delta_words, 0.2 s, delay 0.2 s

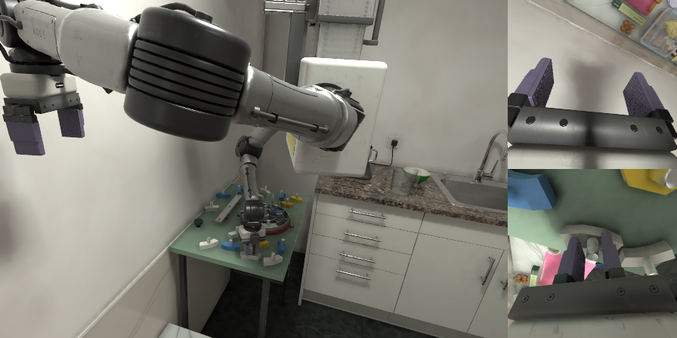R 29 711 945, 0 100 0, 95 0 30, 25. L -327 145 466, 0 100 0, -3 0 -100, 94. Base. Camera 1572, 2 36 93, 100 -6 0

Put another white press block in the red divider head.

R away 1 close 25 L right 0 B500500500
